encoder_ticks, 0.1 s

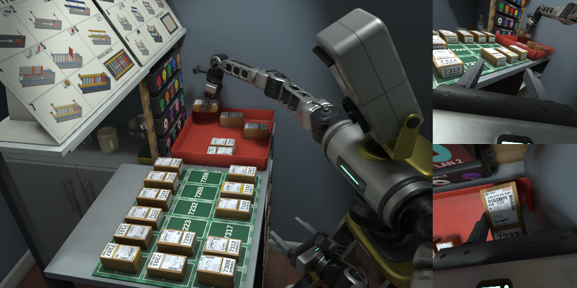R joints 78 87 -65 34 -90 80 -33, 303 -788 95, 32 -12 -94, -37 -93 -1, 57. L joints 67 46 -124 142 -69 -39 -67, 243 -37 79, 33 -94 0, -94 -33 0, 76. Torso joints 367. Base. Camera 546 568 783, -17 -82 -54, -97 23 -5
2932,3038,1313,2430,1020,2958,1676,57,2809,2576,643,3664,1261,1603,1285,76,367,0,0,2048

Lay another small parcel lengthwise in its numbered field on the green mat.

2894,3082,1299,2538,1059,2938,1743,51,2808,2577,642,3664,1259,1603,1286,76,367,0,0,2048
